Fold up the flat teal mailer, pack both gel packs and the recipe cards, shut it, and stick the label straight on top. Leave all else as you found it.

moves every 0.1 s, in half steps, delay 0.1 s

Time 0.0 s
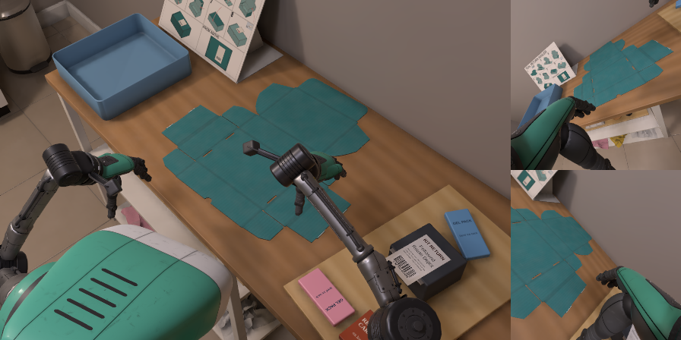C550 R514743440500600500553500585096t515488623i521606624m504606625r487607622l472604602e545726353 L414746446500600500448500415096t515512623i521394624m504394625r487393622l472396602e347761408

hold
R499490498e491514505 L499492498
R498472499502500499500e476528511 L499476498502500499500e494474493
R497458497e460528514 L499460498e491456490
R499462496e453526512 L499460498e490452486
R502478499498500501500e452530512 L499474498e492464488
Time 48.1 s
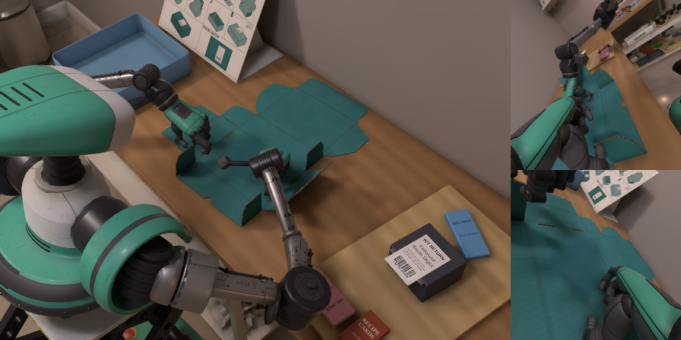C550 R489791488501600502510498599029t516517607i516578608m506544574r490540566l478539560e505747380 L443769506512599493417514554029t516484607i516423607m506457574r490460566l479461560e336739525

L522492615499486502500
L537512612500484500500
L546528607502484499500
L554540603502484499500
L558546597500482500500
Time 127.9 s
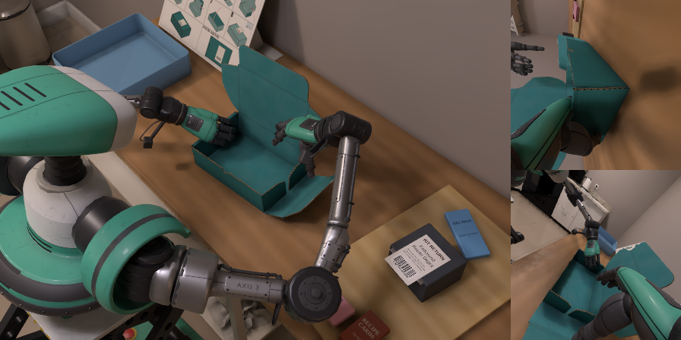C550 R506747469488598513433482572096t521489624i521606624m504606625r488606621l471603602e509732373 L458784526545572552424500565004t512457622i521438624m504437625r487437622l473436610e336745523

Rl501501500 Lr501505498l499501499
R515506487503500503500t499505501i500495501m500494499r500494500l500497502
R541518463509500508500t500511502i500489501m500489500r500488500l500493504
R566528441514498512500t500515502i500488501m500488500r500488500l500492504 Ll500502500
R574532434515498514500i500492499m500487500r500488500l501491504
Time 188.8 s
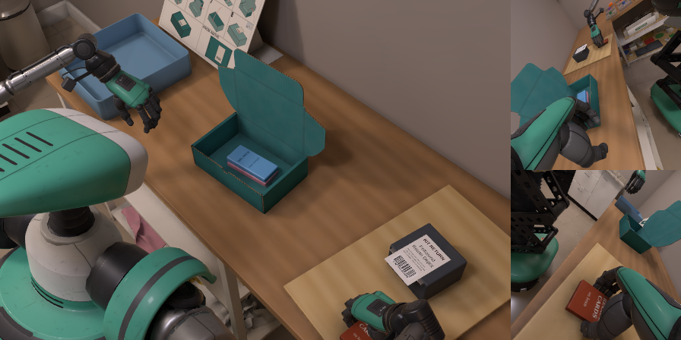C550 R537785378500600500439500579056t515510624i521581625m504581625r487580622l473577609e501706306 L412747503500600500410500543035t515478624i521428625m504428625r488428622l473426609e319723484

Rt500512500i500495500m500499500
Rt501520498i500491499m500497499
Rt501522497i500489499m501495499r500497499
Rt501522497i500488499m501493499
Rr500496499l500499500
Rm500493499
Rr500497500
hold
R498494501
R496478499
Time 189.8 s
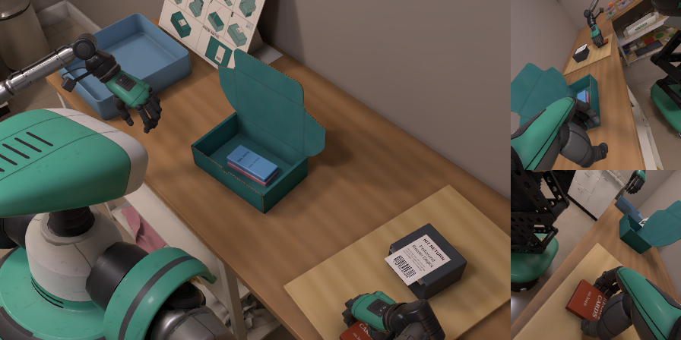C550 R537785378500600500439500579053t515512624i521580626m504580625r487580622l473577609e501706306 L412747503500600500410500543035t515478624i521428625m504428625r488428622l473426609e319723484

R494452500
R493424498
R490404501500502500500
R485398506
R478404523500506500500
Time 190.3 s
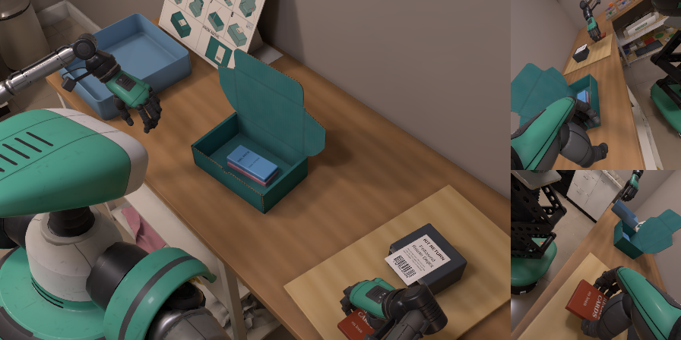C550 R535766379500600500439500580053t516512624i521580626m504580625r487580622l473577609e496702303 L412747503500600500410500543035t515478624i521428625m504428625r488428622l473426609e319723484

R463428553500514500500
R450454584500524500500
R441478603500528500500
R439490610501530502500
R439496610501532502500
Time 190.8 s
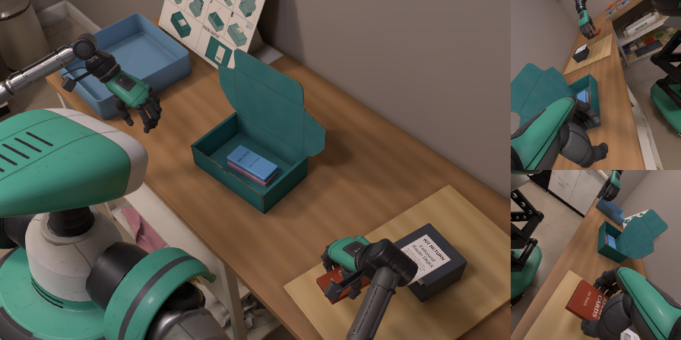C550 R524755396501600499453501588053t516512624i521580626m504580625r487580622l473576609e497701304 L412747503500600500410500543035t515478624i521428625m504428625r488428622l473426609e319723484

R439498612500532500500
R437496612502530499500
R437496612502530499500t499521497
R439496612504532499500
R440496614502532499500e565604614
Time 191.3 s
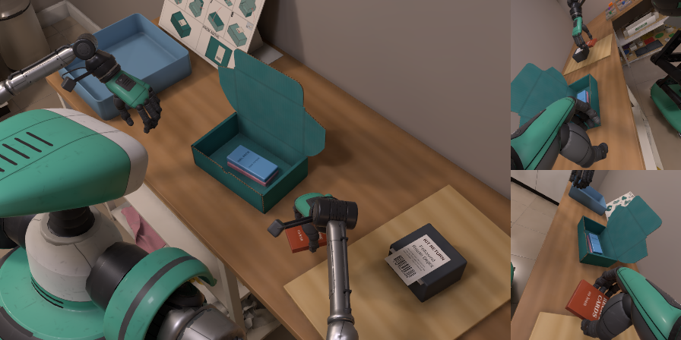C550 R509754424500600499478501597053t515512624i521580626m504580625r487580622l473576609e510711316 L412747503500600500410500543035t515478624i521428625m504428625r488428622l473426609e319723484

R438496614502532499500
R445494604502528499500
R464498563502518499500
R486498523
hold
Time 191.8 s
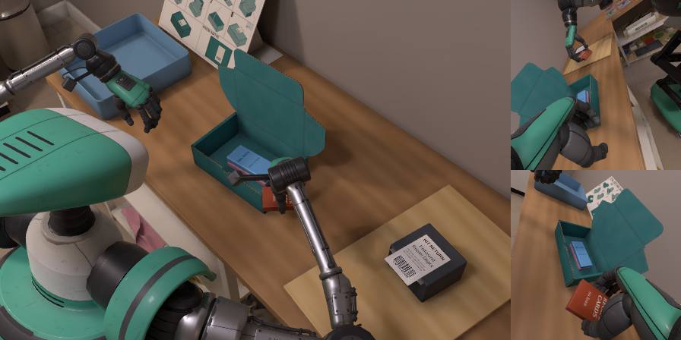C550 R497754446499600499499501600053t515512624i521580626m504580625r487580622l473576609e522731345 L412748503500600500410500543035t515478624i521428625m504428625r488428622l473426609e319723484

hold
hold
B499505497
B496515490
B493528481
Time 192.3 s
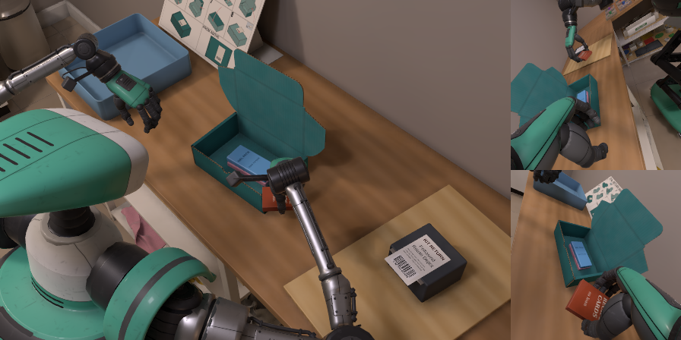C550 R497754445499600500500500600053t515512624i521580626m504580625r487580622l473576609e519731344 L412747503499600500410499544035t515478624i521428625m504428625r488428622l473426609e318723485

B491538474
B490544470
B490543470
B491536475
B494524483
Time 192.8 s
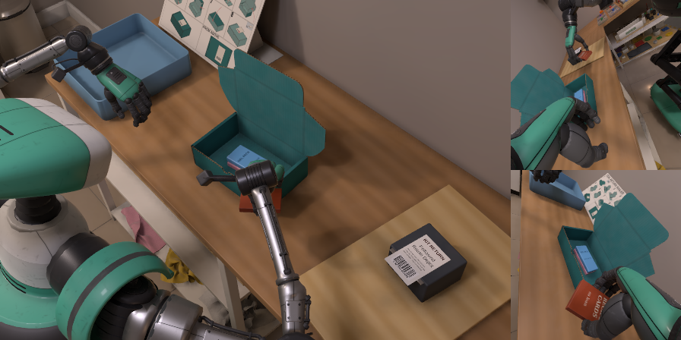C550 R483753445500600500509500600053t515512624i521580626m504580625r487580622l473576609e497731341 L404748511500600500415500552035t515478624i521428625m504428625r488428622l473426609e310723501

Rt501522497r501497500 B497511492
hold
hold
hold
hold
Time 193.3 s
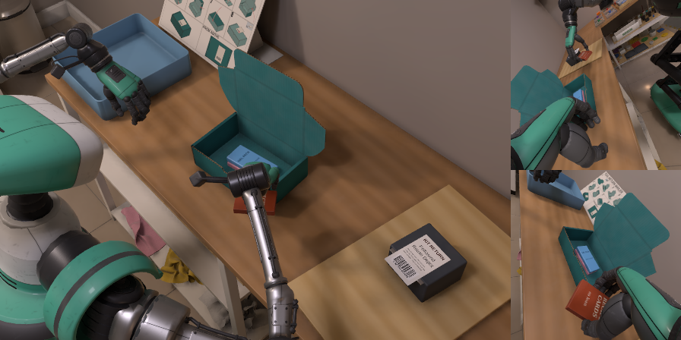C550 R482754444499600500511500599053t515512624i521580626m504580625r488580622l473576609e494731341 L404747511500600500415500553035t515478624i521428625m504428625r488428622l473426609e309723503

hold
hold
hold
R497504553500516500500
R490510607500532500500
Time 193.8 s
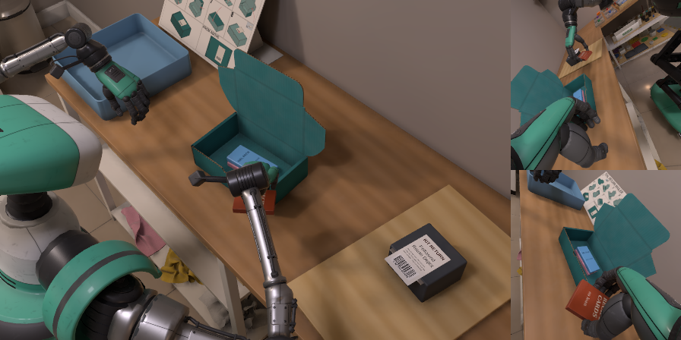C550 R482754444500600500511500599053t515512624i521580626m504580625r488580622l473576609e494731341 L404747511500600500415500553035t515478624i521428625m504428625r488428622l473426609e309723503

R485514640500540500500
R486514642499540498500
R487512639501540498500
R486512636501540498500
R486520629501540498500
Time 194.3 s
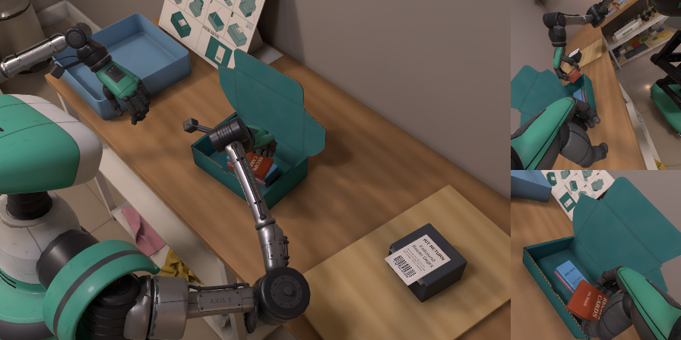C550 R479757478499600499543501590053t515512624i521580626m504580625r488580622l473576609e495738376 L404747511500600500415500553035t515478624i521428625m504428625r488428622l473426609e309723503

R487534619501536498500e454494612
R493560581502524499500e466508567
R497578540504512499500e480524523
R501578510
R500560500501502498500
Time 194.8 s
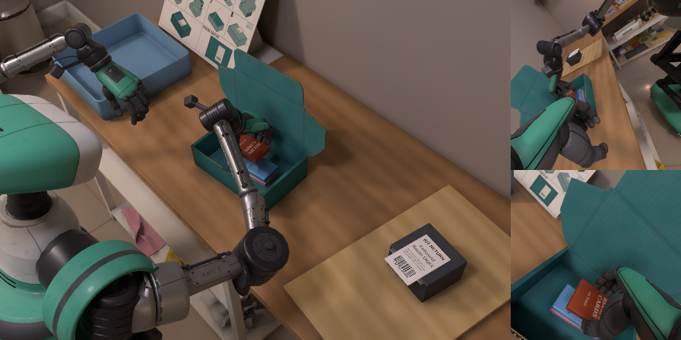C550 R477771499499600500561501579053t515512624i521580626m504580625r488580622l473576609e486740399 L403748511500600500415500553035t515478624i521428625m504428625r488428622l473426609e309723503

R500544500
R498532501
R500518500
hold
hold
